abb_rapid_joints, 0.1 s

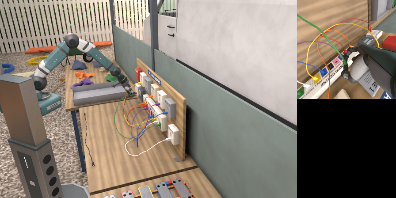R joints 40 41 98 7 -96, 521 -440 261, -1 -78 -62, 72 43 -54, 1, tips 17 35 105, 27 56 107, 7 46 62. Torso joints 768. Base. Camera -909 -1314 964, 81 43 -40, 45 -89 -4
MoveAbsJ [40.5,41.0,97.5,7.0,-95.8], vmax, fine, tool0;
g_MoveTo 0.7;
Set_thumb [16.6,35.2,105.2];
Set_index [26.6,56.2,107.5];
Set_middle [6.6,45.6,62.2];
Set_torso [767.9];
Set_base [0.0,0.0,0.0];

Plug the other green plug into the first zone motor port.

MoveAbsJ [37.0,42.4,90.1,14.3,-100.5], vmax, fine, tool0;
g_MoveTo 0.1;
Set_thumb [19.0,44.2,101.1];
Set_index [20.9,46.5,100.5];
Set_middle [6.6,45.7,62.1];
